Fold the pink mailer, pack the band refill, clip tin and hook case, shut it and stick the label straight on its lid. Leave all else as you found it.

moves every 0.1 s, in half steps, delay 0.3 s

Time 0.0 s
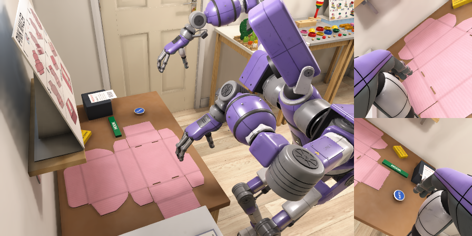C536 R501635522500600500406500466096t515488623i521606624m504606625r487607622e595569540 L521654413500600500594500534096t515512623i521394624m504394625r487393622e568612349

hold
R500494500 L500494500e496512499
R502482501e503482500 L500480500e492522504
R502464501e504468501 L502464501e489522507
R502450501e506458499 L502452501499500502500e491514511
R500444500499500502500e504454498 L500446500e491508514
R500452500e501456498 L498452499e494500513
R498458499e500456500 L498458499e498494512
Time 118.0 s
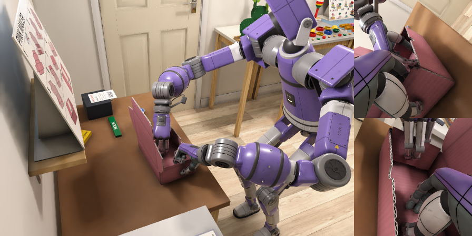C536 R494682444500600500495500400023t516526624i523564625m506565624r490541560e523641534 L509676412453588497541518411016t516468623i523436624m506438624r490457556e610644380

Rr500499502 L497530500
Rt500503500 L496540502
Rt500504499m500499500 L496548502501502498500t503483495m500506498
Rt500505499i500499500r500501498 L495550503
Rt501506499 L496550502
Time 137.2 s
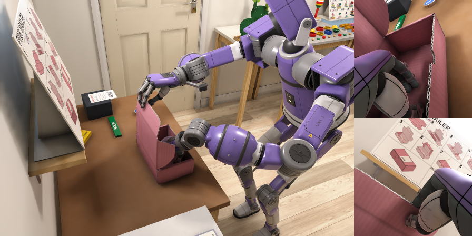C536 R479627437440574470433433467000t513539624i519552625m504551624r490541561e521636529 L501682428499600501582502443029t515472623i523429625m506428625r490459565e590640389

R512548507484500536500
R508556506482500534500t504529485m497482490r500501498
R500566503482500534500t505529485m497484491e533552517
R493572499486500533500e529542506
R487568494488500527500e524534496
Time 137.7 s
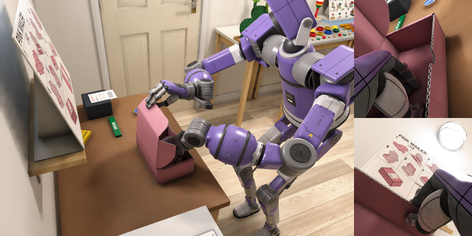C536 R483631440420545461459411480000t515541623i522552626m507552625r490542558e527647537 L501682428499600501582502443029t515472623i523429625m506428625r490459565e590640389

R482564490493500518500t503524489i498486494m498487494r500501500e517524488
R484554492498500506500t500508497i500494498m499494498r500501500
Rt499499500i500497499m499496499r500499500
Rt499497500i499497498m497495497r500499500
Rt500498500i498495498m498494497
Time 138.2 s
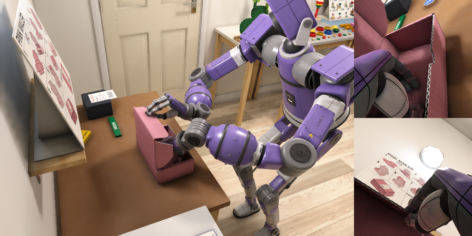C536 R482640439411516457485401493002t516541623i522556627m510558627r490543556e533657538 L501682428499600501582502443030t515473623i523428625m506428625r490459565e590640389

Rt500499499i499496498m498494496
Rt500497500i499500498m498497497r500500502
Rt500494500i501503498m498499496r500499505
Rt500494500i501502497r500499505
Rt500497500m498497497r500499506
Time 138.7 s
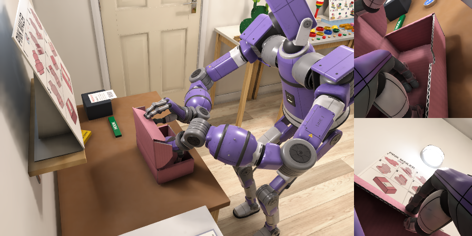C536 R482643439412518456484402493013t515535624i522561627m509563627r490542556e534658537 L501682428499600501582502443030t515473623i523428625m506428625r490459565e590640389

Rt500501500i502499498m498496498r500499505
Rm498495498
R494506501501500498500i502498500m498494498r500500502
Ri501498501m499494499r500500501
Ri500498501m499493499
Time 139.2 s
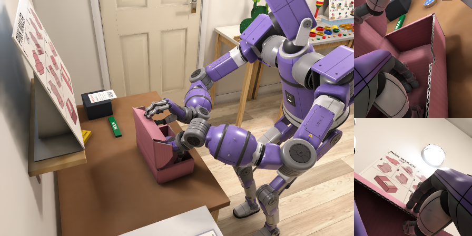C536 R482644439412519457483402492020t515530624i523564624m506566625r490540564e534658537 L501682428499600501582502443030t515473623i523428625m506428625r490459565e590640389

hold
R499506502503500497500m500493498
R508500506504500493500i499498500m500493498
R521494515506500489500
R537486525508500484500
R542482534509500479500i499500500
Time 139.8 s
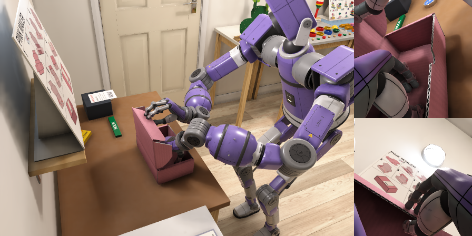C536 R482644439412519456483402491018t515531624i525563625m505564625r490540566e534657538 L501682427499600501582502443030t515474623i523428625m506428625r490459565e590640389

R531486538512496476500i500501500m501496499e493480546
R517494540514488473500
R498502540517484473500m501498500
R489508542517480473500m501499500
R486512543518478471500
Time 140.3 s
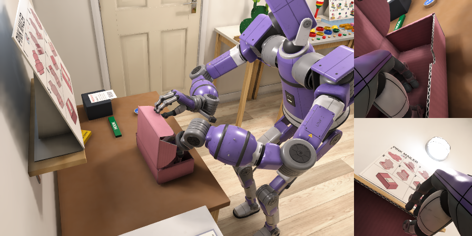C536 R491641446417535457469406484015t515531624i523562625m505560624r490540566e534656546 L501682427499600501582502443030t515474623i523428625m506428625r490459565e590640389

R486510543518478471500m500502500
R485510540520480472500m500503500
R484510541520480475500m500504500
R484512541523478475500
R485512540523478475500
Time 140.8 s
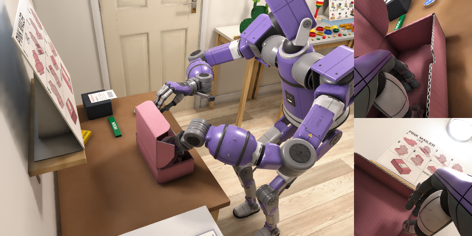C536 R490643457436561452452420463015t515531624i524563625m507559625r490540566e532643564 L501682428499600501582501443030t515474623i523429625m506428625r490459565e590640389

R485512540523480475500
R485512540525480476500
R485512540526478478500
R484512539526478478500
R484512539528480479500
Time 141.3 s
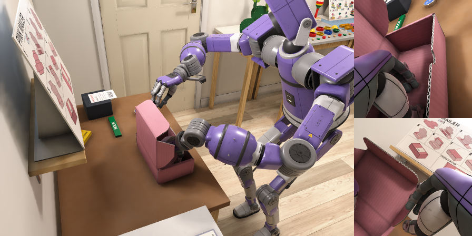C536 R487646467460581457446441440017t515531624i524563625m507563625r490540566e533626577 L501682428499600501582501443030t515474623i523429625m506428625r490459565e590640389

R488512534525482482500e496464499
R491510526521484487500
R493508518515488491500
R498506506508494494500
R500504500
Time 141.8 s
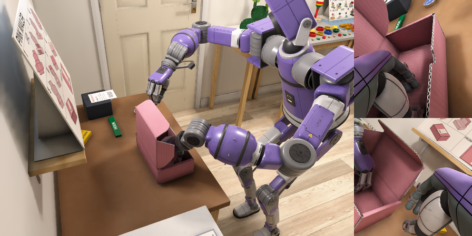C536 R485650478482594472450467420017t515531624i524563625m507563625r490540566e533614580 L501682428499600501582501443030t515474623i523429625m506428625r490459565e590640389

hold
hold
L505512497
L505494497t500505501i500498500m500499500
L509464495497498500500t500506501i500498500m500498500r500500501
L516430493496494505500t500505500i500498500m500497500
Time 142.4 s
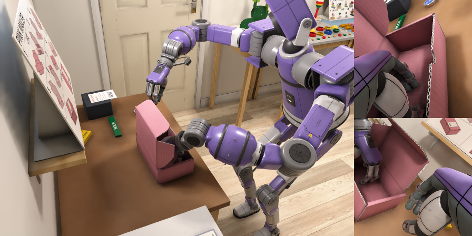C536 R484651481488597478453474415017t515531624i524563625m507563625r490540566e532612580 L501682428499600501582501443030t515474623i523429625m506428625r490459565e590640389

L531412484495490509500
L547414474497486510500t500502500
L567438459501482506500e568472449
R500500500 L577466447503480500500e580478450
L577478431504478498500e591480453
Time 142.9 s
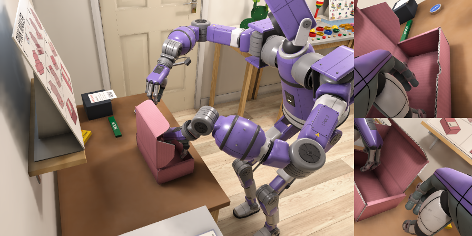C536 R484651481488597478453475415017t515531624i524563625m507563625r490540566e532612580 L506668425496600498585503447041t515481624i523426625m506425625r490459566e593636385

L571484423505476497500
L570486421505476497500
L573492423505476497500
L562494440504480498500
L544496459503486500500
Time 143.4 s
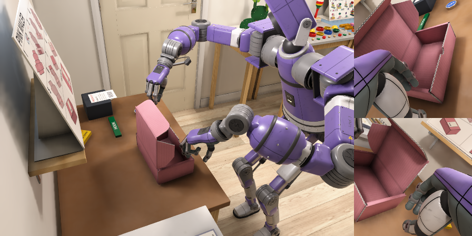C536 R484651481488597478453474415017t515531624i524563625m507563625r490540566e533612580 L524659409495600500593505465042t515482624i523425625m506425625r490459566e613630373

L523498478501492498500
hold
hold
hold
hold
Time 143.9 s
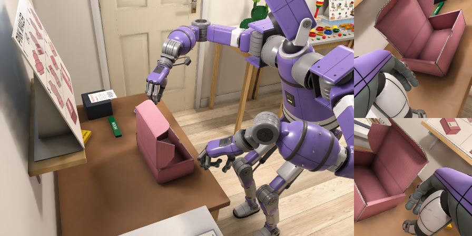C536 R484651481488597478453475415017t515531624i524563625m507563625r490540566e533612580 L536658397496600502597505478042t515482624i523425625m506425625r490459566e631626369

hold
L502500501
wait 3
B504500500
B516500500
B532500500
L494504498 B546500500
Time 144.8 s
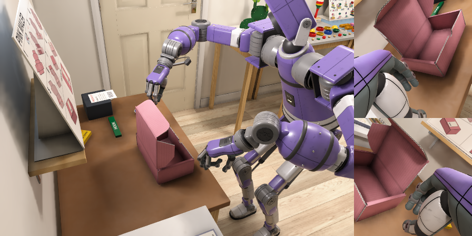C536 R484651481488597478453475415017t515531624i524563625m507563625r490540566e533612580 L536658398496600502597504478042t515482624i523425625m506425625r490459566e631626369

B554500500
B555500500
B547500500
B533500500
B517500500
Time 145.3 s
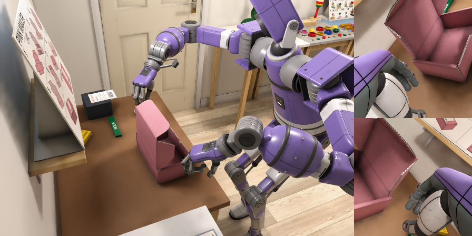C536 R469651474488597478453475415017t515531624i524563625m507563625r490540566e517612573 L521658391496600502597504478042t515482624i523425625m506425625r490459566e616626361

hold
hold
hold
hold
hold
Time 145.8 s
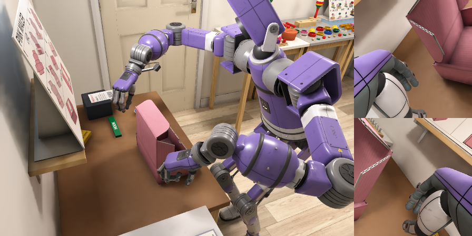C536 R455651467488597478453475415017t515531624i524563625m507563625r490540566e503612566 L507658384496600502597504477042t515482624i523425625m506425625r490459566e602626355

hold
hold
R494502498501506498500t500494500i500506500m500505500
R485506496501514498500t500489500i500511500m500511500
R478510492504522498500t500484500i500516500m500516500
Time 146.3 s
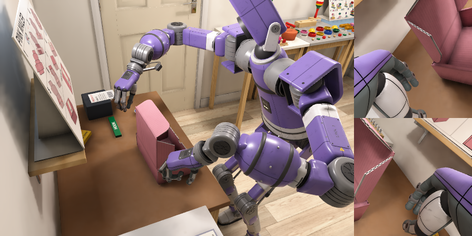C536 R456651467488597478453475415017t515531624i524563625m507563625r490540566e504612566 L508658385496600502597504478042t515482624i523425625m506425625r490459566e602626355

R474514491504528498500t500482500i500517500m500517500
R469514490504532498500t500481500i500518500m500518500
R468514489504532498500t500485500i500514500m500514500
R468514489504532498500
R468514489503534497500
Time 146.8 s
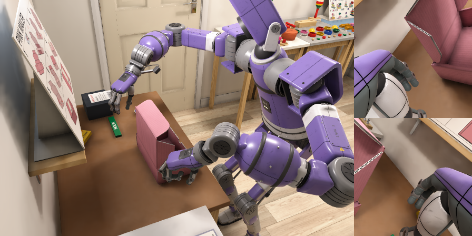C536 R451653466487597482441477422048t515516624i524579625m507579625r490540566e501613563 L508658384496600502597504478042t515482624i523425625m506425625r490459566e602626355

R469514490503532497500
R469516490503532497500
R469518490503532497500
R469520490503532497500e482502456
R469520490503532497500
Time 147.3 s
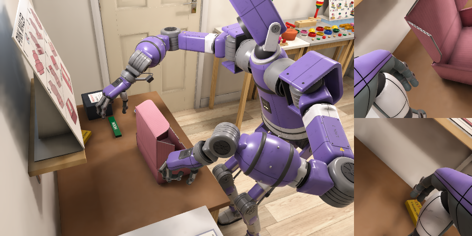C536 R443656464485598488421481442077t515501624i524592625m507592625r490540566e497615555 L508658384496600502597504478042t515482624i523425625m506425625r490459566e602626355

R469518490503532497500
R469520490503532497500
R469520490503534497500
R471520491501532496500
R471520491501532496500
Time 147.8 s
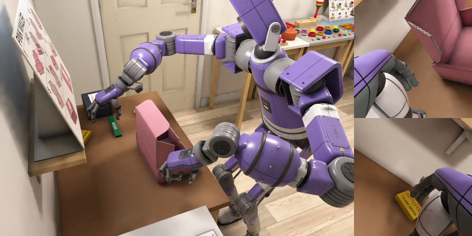C536 R435661462486599495407485466077t515501624i524592625m507593625r490540566e492616544 L508658384496600502597504478042t515482624i523425625m506425625r490459566e602625355

R469520490501532496500
R468520489501532496500
R466520491501532496500
R468520492500530497500
R474516491500526497500e499500448
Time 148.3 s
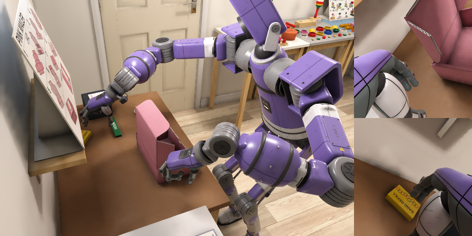C536 R427667460490599499401490495077t515501624i524592625m507593625r490540566e489619530 L508658385496600502597504478042t515482624i523425625m506425625r490459566e602625355

R481512495498518499500e498496462
R490504497500510500500
hold
hold
R500500500
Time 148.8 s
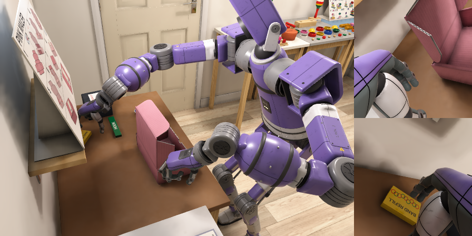C536 R420671458493600501402493519077t515501624i524592625m507593625r490540566e489620517 L507658384496600502597504478042t515482624i523425625m506425625r490459566e602626355

hold
hold
hold
R503498500
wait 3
R485508503
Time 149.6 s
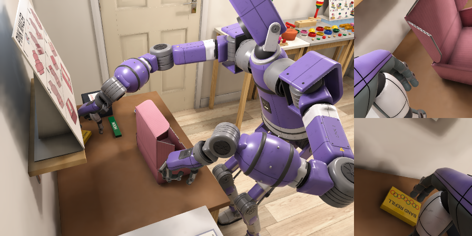C536 R420671458493600502402493520077t515501624i524592625m507593625r490540566e489620516 L507658384496600502597504478042t515482624i523425625m506425625r490459566e602626355

R469518503500498500500
R452530502500496500500
R445538501500496500500
R457548501
R480548502
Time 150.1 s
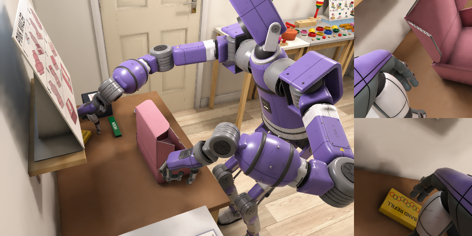C536 R416673458493600501402493519077t515501624i524592625m507593625r490540566e489620514 L508658385496600502597504478042t515482624i523425625m506425625r490459566e602626355

R493532502
hold
R500506500
Rt500505500i500496500m499497500
Rt500507500i500494500m499495500
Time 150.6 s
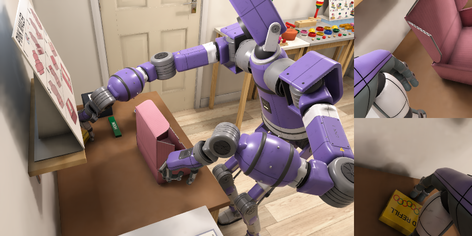C536 R409682458493600501402493518078t515500624i524592625m507593625r490540566e491625505 L508658385496600502597504478042t515482624i523425625m506425625r490459566e602626355

Ri500494500m500495500
Rt501508500i500494500m500495500
Rt501508500i500494500m500495500
Rt500508501i500495500m500495501
Rt500508501i500495500m500495501
Ri500495500m500495500
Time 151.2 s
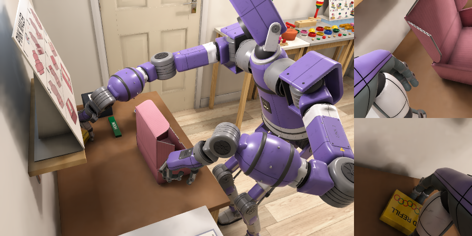C536 R409682458494600501402494518067t515503624i524585625m506586625r490540566e491625505 L508658384496600502597504478042t515482624i523425625m506425625r490459566e602626355

Ri500495500m500495500
Ri500495500m500495500
Ri500495500m500495500
Rt501500500i500499500m500495500
Ri500501500m500495500
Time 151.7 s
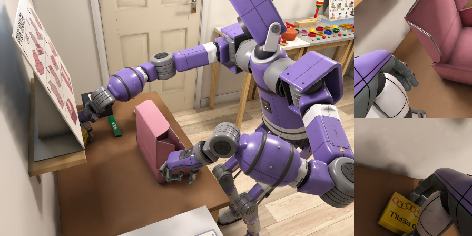C536 R409682458494600501402494518055t515508624i524577625m506579625r490540566e491625505 L508658384496600502597504478042t515482624i523425625m506425625r490459566e602626355

Rt500506500i500498500m500498500
Rt500513499i499495499m500497498r500500497
Rt501518499i499492499m500495498
R500502500i499494499r500500497
R506486499t501517499i499492499m500493499r500500497
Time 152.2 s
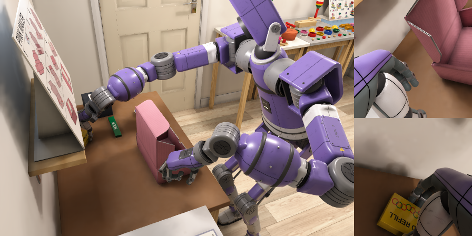C536 R409682458494600501402494518053t515507624i524575625m506575626r490540566e491625505 L508658385496600502597504478042t515482624i523425625m506425625r490459566e602626355

R514468499
R534452494m500492498r500500497
R552454491r500501497
R549464491e495482537
R535476495e497482526
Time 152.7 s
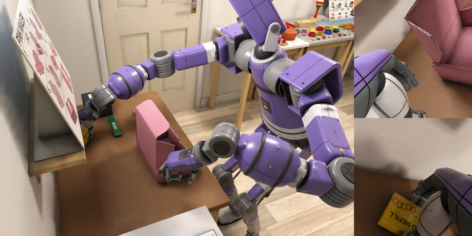C536 R411678458493600501402493518050t515510624i523574625m506575625r490540561e490624507 L507658384496600502597504478042t515482624i523425625m506425625r490459566e602626355

R518488497r500501498
hold
hold
Rr500501499
R503498500498498499500
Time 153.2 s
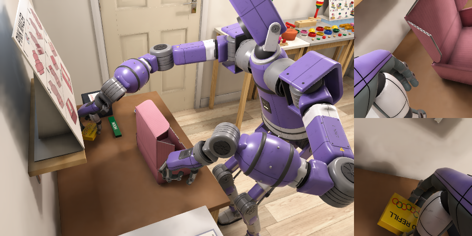C536 R420671456493600501402493518050t515509624i523574625m506574625r490542557e489620515 L508658384496600502597504478042t515482624i523425625m506425625r490459566e602626355

R517486501500496497500
R533472504500494497500
R557456513501490496500
R573448524501486493500
R585452539500484490500
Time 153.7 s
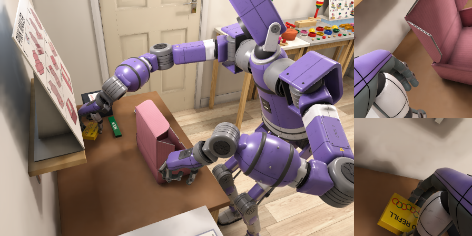C536 R422669456494600501402494516050t515509624i523574625m506574625r490543556e489619516 L507658384496600502597504478042t515482624i523425625m506425625r490459566e602626355

R589464550500484490500e511482587
R594478549502486488500e515484582
R601488544503488490500e517492568
R603496535505490491500e515496551
R605500529506490492500e513494541
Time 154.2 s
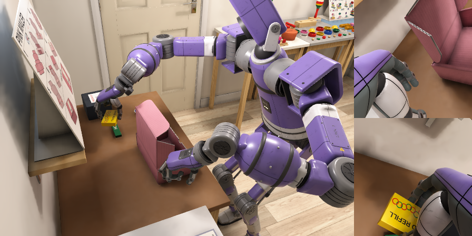C536 R442659465499600501400499504050t515509624i523574625m506574625r490543556e489615534 L507658384496600502597504477042t515482624i523425625m506425625r490459566e602626355

R608504526508492491500
R609504522506492492500
R609502509505490494500
R608504495505488497500
R602504470504486498500e484490450
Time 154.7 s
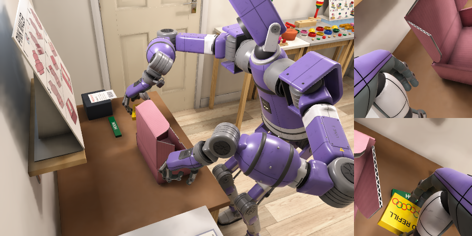C536 R469658473505600505400506496050t515509624i523574625m506574625r490543556e493614547 L508658384496600502597504478042t515482624i523425625m506425625r490459566e602626355

R588502446502486501500e476464426
R566498422499484507500e473446403
R546498409497484510500e480452393
R528500399494484511500e488474395
R516502392492482509500e496494401
